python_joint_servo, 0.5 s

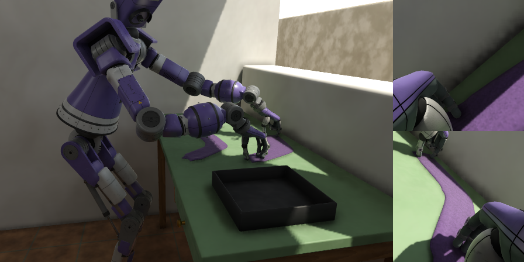R joints 57 28 -33 85 44 -57 -7, 595 -136 817, 8 5 -100, 84 53 10, 38, tips 15 20 124, 21 73 125, 4 73 125, -12 72 122. L joints 80 13 -45 46 22 -55 35, 709 169 815, 1 0 -100, -99 -15 -1, 24, tips 15 -20 124, 15 -73 125, 6 -43 74, -10 -40 66. Torso joints 439. Base. Camera 461 -1277 1230, -8 96 -27, 100 8 1
right.servo_j([1.000, 0.490, -0.578, 1.477, 0.773, -0.992, -0.127])
right.gripper.move(0.038)
right.move_thumb(0.015, 0.020, 0.124)
right.move_index(0.021, 0.073, 0.125)
right.move_middle(0.004, 0.073, 0.125)
right.move_ring(-0.012, 0.072, 0.122)
left.servo_j([1.396, 0.234, -0.790, 0.798, 0.386, -0.962, 0.612])
left.gripper.move(0.024)
left.move_thumb(0.015, -0.020, 0.124)
left.move_index(0.015, -0.073, 0.125)
left.move_middle(0.006, -0.043, 0.074)
left.move_ring(-0.010, -0.040, 0.066)
torso.move(0.439)
base.move(0.000, 0.000, 0.000)

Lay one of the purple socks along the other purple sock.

right.servo_j([1.007, 0.478, -0.583, 1.455, 0.770, -0.981, -0.134])
right.gripper.move(0.009)
right.move_thumb(0.017, 0.041, 0.120)
right.move_index(0.021, 0.061, 0.123)
right.move_middle(0.004, 0.067, 0.124)
right.move_ring(-0.012, 0.066, 0.122)
left.servo_j([1.395, 0.229, -0.792, 0.783, 0.389, -0.956, 0.608])
left.gripper.move(0.000)
left.move_thumb(0.017, -0.041, 0.121)
left.move_index(0.018, -0.052, 0.121)
left.move_middle(0.006, -0.043, 0.069)
left.move_ring(-0.010, -0.040, 0.060)
